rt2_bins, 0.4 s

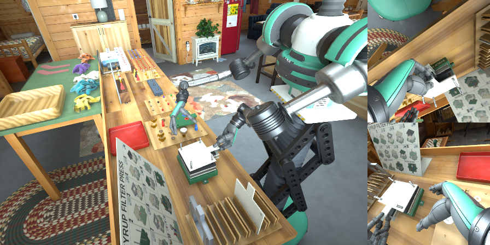R 474 -144 114, -41 61 -68, 91 33 -25, 96, tips 15 -12 123, 21 106 124, 4 106 125, -13 107 122, -28 104 102. L 346 -7 81, 91 39 -12, 12 3 99, 0, tips 14 -39 124, 24 -53 125, 3 -53 125, -11 -43 56, -22 -42 51. Base. Camera 528 661 719, -5 -81 -58, -99 10 -5

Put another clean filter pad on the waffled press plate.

0 128 128 128 128 128 128 0 128 128 128 128 128 128 128 128 128 128 128 128 128 128 128 128 128 129 116 155 129 242 128 131 129 128 123 128 128 124 128 128 128 128 128 128 128 128 128 128
